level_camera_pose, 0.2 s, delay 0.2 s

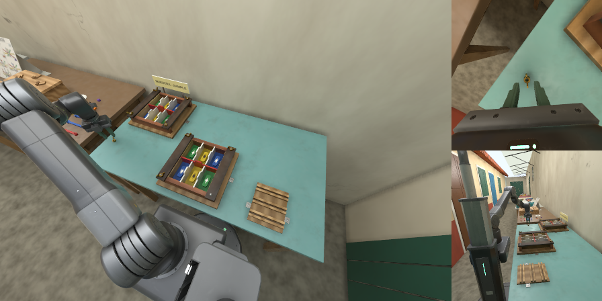R -649 658 540, 0 100 -1, 92 0 39, 30. Base. Head -68 56. Camera 710, 0 83 56, 100 0 0
R338665385500600499592500539030 B500500500 E500500

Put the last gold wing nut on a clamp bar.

R338667385500600500592500539030
